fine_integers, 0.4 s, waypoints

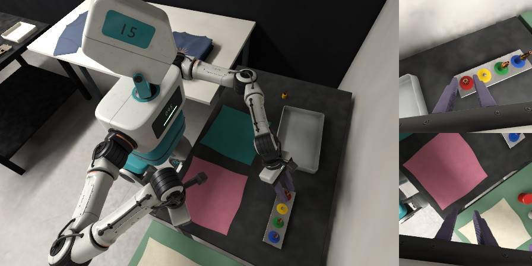R 350 -299 167, 0 0 -100, 70 -71 0, 40. L 641 -45 44, 49 -13 -86, -25 -97 0, 40. Base. Camera 546 -437 945, -30 47 -83, 90 43 -8
34969,-29862,16742,29046,11943,0,4021,64136,-4520,4427,29460,-3771,7969,4039,0,0,0

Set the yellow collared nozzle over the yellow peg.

34938,-29862,16754,29046,11941,4,4021,62879,-225,10460,29535,-3292,8191,4039,-4,1,2
